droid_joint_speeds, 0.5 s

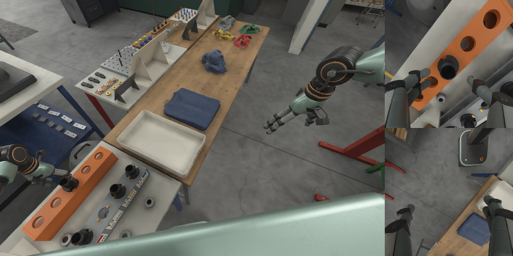R joints -17 117 123 -77 61 123, 394 -394 421, 0 0 -100, 0 100 0, 126, tips 0 -75 146, 12 74 147, -12 74 147. L joints 2 47 84 47 -87 89, 421 518 186, 0 0 -100, 6 -100 0, 69, tips 0 43 146, 12 -43 147, -12 -43 147. Torso joints 924. Base. Camera 124 -11 875, 56 -9 -82, -16 -99 0

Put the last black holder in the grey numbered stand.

[-0.01, 0.01, 0.00, 0.01, -0.01, 0.00, 0.00, 0.000, 0.000, 0.000, 0.000, 0.000, 0.000, 0.000, 0.000, 0.000, 0.04, -0.09, -0.12, -0.09, 0.05, -0.07, 0.46, 0.000, 0.000, 0.000, 0.000, 0.000, 0.000, 0.000, 0.000, 0.000, 0.000, 0.000, 0.000, 0.000]
